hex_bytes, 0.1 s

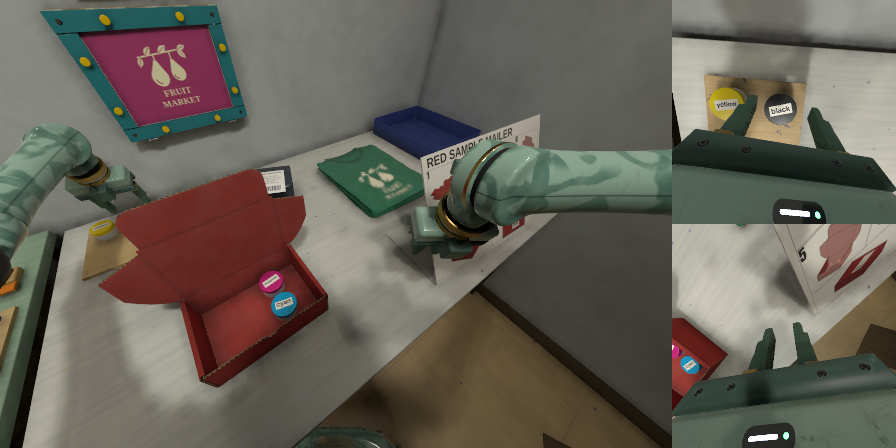R 170 340 258, 0 95 31, 100 0 1, 26. L -570 413 464, -14 95 27, 91 2 42, 71. Base. Head 0 47. Camera 1292, 0 73 68, 100 0 0

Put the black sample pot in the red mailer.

800800800800800800C307D57F986C8008008005A5800800800800800
